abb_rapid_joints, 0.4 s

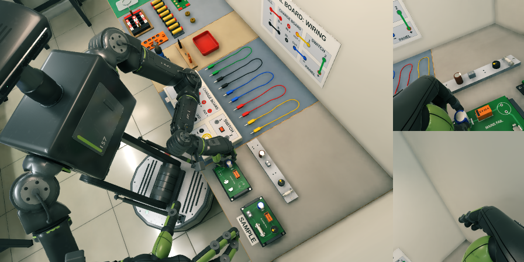R joints 46 44 -1 123 -105 74 -104, 465 -175 1278, 20 90 -39, 98 -16 13, 96, tips 15 -12 123, 21 106 124, 4 106 125, -13 107 122, -28 104 102. L joints 29 18 -65 117 -10 -109 110, 419 54 867, 27 -21 -94, -70 -71 -4, 8, tips 15 -29 124, 15 -60 126, 6 -45 63, -10 -42 56, -22 -41 51. Torso joints 459. Camera 558 -192 1749, -30 34 -89, 94 29 -20
T_ROB_R: MoveAbsJ [45.9,44.4,-0.8,123.3,-105.3,74.0,-104.2], vmax, fine, tool0;
T_ROB_R: g_MoveTo 96.0;
T_ROB_R: Set_thumb [14.9,-12.0,123.1];
T_ROB_R: Set_index [21.1,105.6,124.2];
T_ROB_R: Set_middle [3.9,106.3,125.3];
T_ROB_R: Set_ring [-12.5,106.7,121.6];
T_ROB_R: Set_little [-28.1,104.3,102.2];
T_ROB_L: MoveAbsJ [29.4,18.0,-64.7,117.2,-10.1,-109.5,110.1], vmax, fine, tool0;
T_ROB_L: g_MoveTo 8.1;
T_ROB_L: Set_thumb [14.9,-29.4,124.4];
T_ROB_L: Set_index [15.5,-59.9,125.8];
T_ROB_L: Set_middle [6.3,-45.1,63.1];
T_ROB_L: Set_ring [-9.6,-42.4,56.1];
T_ROB_L: Set_little [-21.8,-41.1,51.0];
Set_torso [459.4];

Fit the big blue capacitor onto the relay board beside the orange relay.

T_ROB_L: MoveAbsJ [28.7,18.3,-64.8,116.5,-10.5,-107.9,110.7], vmax, fine, tool0;
T_ROB_L: g_MoveTo 0.0;
T_ROB_L: Set_thumb [17.0,-48.5,118.4];
T_ROB_L: Set_index [18.4,-41.6,119.6];
T_ROB_L: Set_middle [6.2,-45.1,63.0];
T_ROB_L: Set_ring [-9.7,-42.6,56.0];
T_ROB_L: Set_little [-21.4,-41.1,50.9];
